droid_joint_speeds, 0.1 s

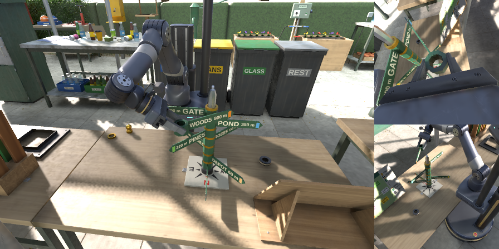R joints 6 51 51 50 95 71, 616 110 369, -13 78 -61, 99 16 0, 48. Torso joints 439. Base. Camera 1167 200 729, -84 -11 -54, -13 99 0

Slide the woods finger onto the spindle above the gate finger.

[-0.23, -0.58, 0.30, -0.10, 0.11, 0.08, 0.68, 0.000, 0.000, 0.000, 0.00]
